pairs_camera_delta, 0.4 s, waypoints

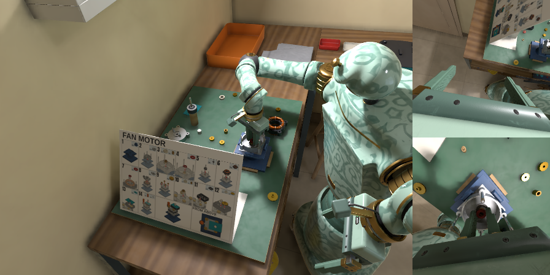R 173 7 1070, 11 69 72, -63 -51 59, 21. L 247 209 590, -37 49 79, 36 -70 61, 110. Base. Camera 1728, -11 -69 -72

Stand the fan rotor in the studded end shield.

R: position x=-1 y=-4 z=-5 grip=+10 | L: position x=+0 y=+0 z=+0 | base forward=+0 left=+0 turn_left=+0.0
